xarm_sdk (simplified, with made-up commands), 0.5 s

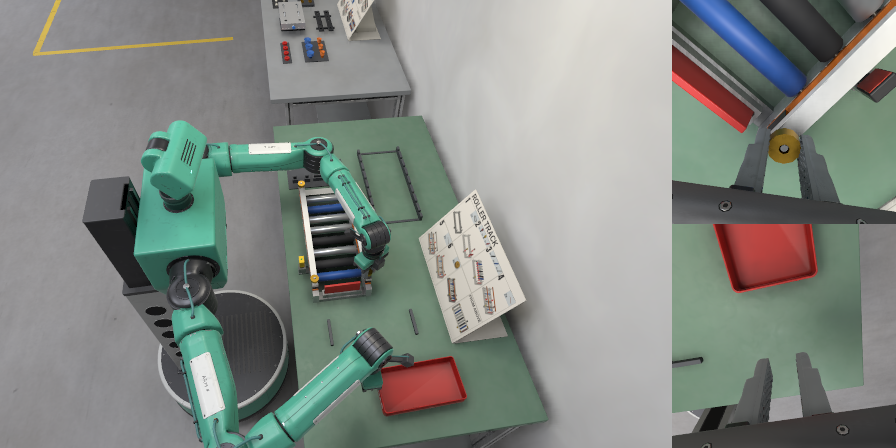R 488 -479 190, 0 0 -100, -2 -100 0, 22. L 589 -113 105, 0 0 -100, 86 51 0, 25. Base. Camera 312 -827 1350, 13 59 -80, 98 -18 3
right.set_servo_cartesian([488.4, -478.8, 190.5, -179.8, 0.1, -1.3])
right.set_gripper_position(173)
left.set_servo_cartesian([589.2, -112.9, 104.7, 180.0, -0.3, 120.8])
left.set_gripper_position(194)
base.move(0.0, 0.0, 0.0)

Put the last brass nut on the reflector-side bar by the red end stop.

right.set_servo_cartesian([488.5, -479.1, 190.4, -179.8, 0.1, -1.3])
left.set_servo_cartesian([589.6, -113.2, 104.6, 179.9, -0.4, 120.5])
left.set_gripper_position(274)
base.move(0.0, -0.1, 0.0)
